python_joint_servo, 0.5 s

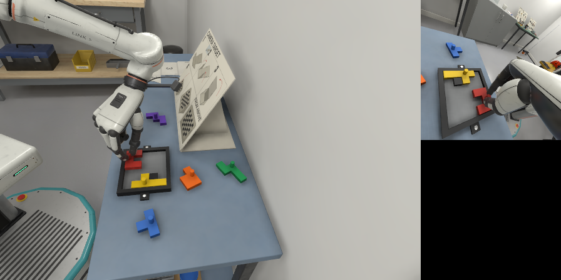R joints -40 30 86 -63 117 108, 518 239 845, 2 -4 -100, -21 -98 4, 0, tips 22 54 176, 23 82 177, 9 64 89, -15 61 79, -31 60 72. Torso joints 372. Base. Camera 887 -137 1352, -22 71 -67, 93 36 7
arm.servo_j([-0.695, 0.530, 1.498, -1.104, 2.040, 1.881])
arm.gripper.move(0.000)
arm.move_thumb(0.022, 0.054, 0.176)
arm.move_index(0.023, 0.082, 0.177)
arm.move_middle(0.009, 0.064, 0.089)
arm.move_ring(-0.015, 0.061, 0.079)
arm.move_little(-0.031, 0.060, 0.072)
torso.move(0.372)
base.move(0.000, 0.000, 0.000)

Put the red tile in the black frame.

arm.servo_j([-0.696, 0.532, 1.508, -1.094, 2.025, 1.895])
arm.move_thumb(0.022, 0.053, 0.176)
arm.move_index(0.023, 0.082, 0.178)
arm.move_middle(0.009, 0.063, 0.089)
arm.move_ring(-0.015, 0.062, 0.079)
